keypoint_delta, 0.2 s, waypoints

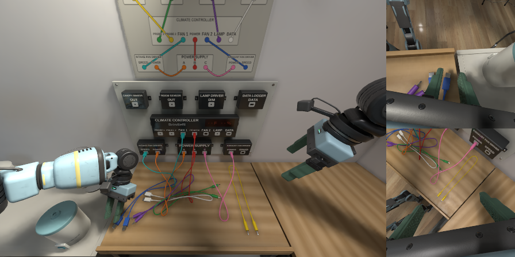R 272 274 248, -29 93 22, 60 0 80, 110. L -291 522 211, -19 77 -61, -95 1 31, 30. Base. Head 0 34. Camera 579, 0 55 83, 100 0 0

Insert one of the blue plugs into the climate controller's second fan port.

R500500500 L503521505507496492493496497 B500500500 E500500
